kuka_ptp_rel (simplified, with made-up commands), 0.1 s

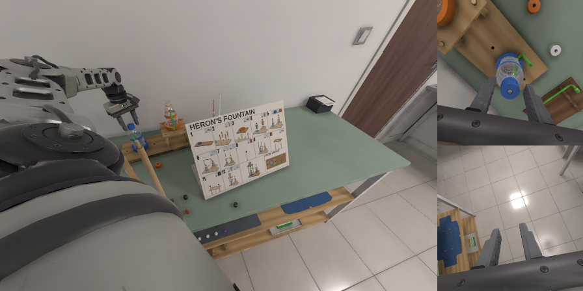R joints 73 103 -45 132 80 -93 63, 338 -446 403, 47 -33 -82, -57 -82 0, 31. L joints 51 93 -78 47 109 -73 -127, 223 741 160, -1 0 -100, -98 -19 1, 46. Torso joints 476. Base. Head 45 43. Camera 98 58 574, 51 51 -69, 71 -71 0

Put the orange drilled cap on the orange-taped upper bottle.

R: PTP_REL {A1 -0.01, A2 -0.10, A3 0.05, A4 -0.01, A5 -0.03, A6 -0.10, A7 0.03}
L: PTP_REL {A1 0.45, A2 1.58, A3 1.16, A4 2.85, A5 -1.19, A6 -1.04, A7 3.23}
L: GRIP(54.4)
